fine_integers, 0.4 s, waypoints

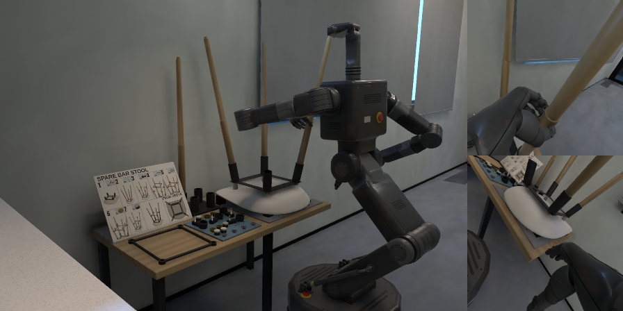R 188 -301 629, 15 9 -98, 85 49 17, 96, tips 15 -12 123, 21 106 124, 4 106 125, -13 107 122, -28 104 102. L 354 -151 988, -21 -73 -65, -94 34 -8, 30, tips 16 -24 124, 22 -69 125, 5 -68 125, -13 -61 121, -27 -65 110. Base. Camera -926 1567 1266, 72 -66 -21, -68 -73 0
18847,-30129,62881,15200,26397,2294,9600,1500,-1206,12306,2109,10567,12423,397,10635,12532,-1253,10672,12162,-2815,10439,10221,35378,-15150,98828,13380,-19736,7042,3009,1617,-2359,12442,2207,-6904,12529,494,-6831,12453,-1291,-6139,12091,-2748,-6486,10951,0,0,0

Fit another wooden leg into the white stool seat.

18881,-30132,62877,15201,26397,2283,9600,1492,-1200,12307,2112,10562,12425,393,10631,12533,-1256,10666,12164,-2815,10434,10224,35382,-15186,98690,13394,-19716,7015,3785,1632,-1830,12409,2235,-7415,12539,494,-7291,12458,-1289,-6777,12085,-2752,-7129,10952,11,7,-2
